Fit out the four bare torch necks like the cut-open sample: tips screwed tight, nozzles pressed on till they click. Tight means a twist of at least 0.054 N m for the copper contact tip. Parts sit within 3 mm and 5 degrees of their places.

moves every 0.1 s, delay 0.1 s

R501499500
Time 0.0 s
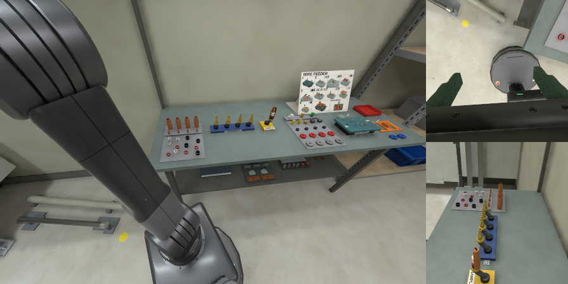C544 R388591352500600500587500549110e456512292

B500495500
B499482500
B498467500
B498458500
B498461500
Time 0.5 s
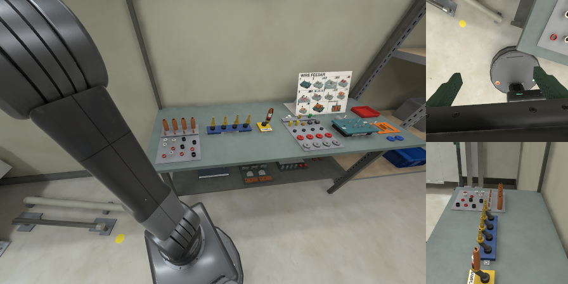C544 R389591353500600500587500549110e454512292

B498473500
hold
hold
hold
hold
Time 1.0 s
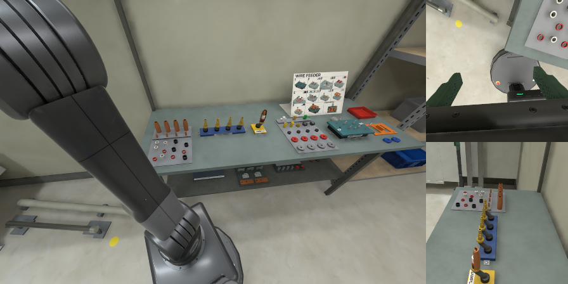C544 R388591352500600500587500549110e456512293

R502500500
hold
hold
R511502506500502500460
R522506513500503500460
R533513520500503500460
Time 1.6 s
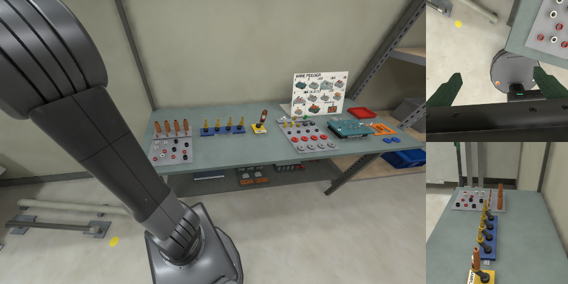C544 R390592353500600500588500548110e456511293

R539521524500504500500
R542526525500506500460
R542527525501507500464
R542527525501507500500
R541528525500507499500
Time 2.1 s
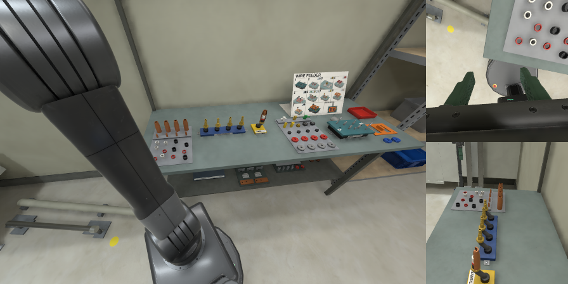C544 R409603366500600500592501540060e460511295

R541529525500507499500
R541529525501507500500
R541529525501508500500
R540530524500508499500
R539531525500507499500
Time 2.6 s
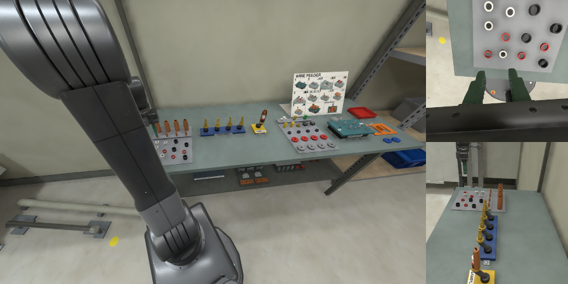C544 R431619379499600500596501527035e459513305

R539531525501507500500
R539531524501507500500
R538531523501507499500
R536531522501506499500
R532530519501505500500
